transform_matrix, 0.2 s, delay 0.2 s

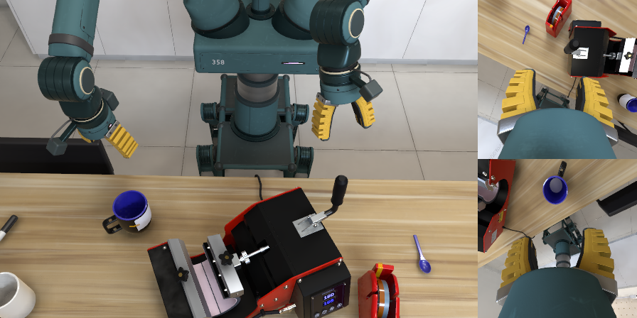R 587 -313 1068, -12 9 -99, -43 -90 -4, 66. L 598 141 1143, 33 20 -92, 31 -95 -9, 60. Camera 1109 -41 1735, -59 -1 -81, -2 100 0
right matrix: 0.897 -0.426 -0.116 0.587 -0.417 -0.904 0.095 -0.313 -0.146 -0.037 -0.989 1.068; gripper: 0.066
left matrix: 0.890 0.314 0.331 0.598 0.259 -0.945 0.198 0.141 0.375 -0.091 -0.922 1.143; gripper: 0.060

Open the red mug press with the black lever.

right matrix: 0.756 -0.636 -0.155 0.620 -0.614 -0.771 0.169 -0.348 -0.227 -0.033 -0.973 0.977; gripper: 0.056
left matrix: 0.811 0.407 0.421 0.650 0.316 -0.909 0.271 0.134 0.493 -0.086 -0.866 1.087; gripper: 0.049
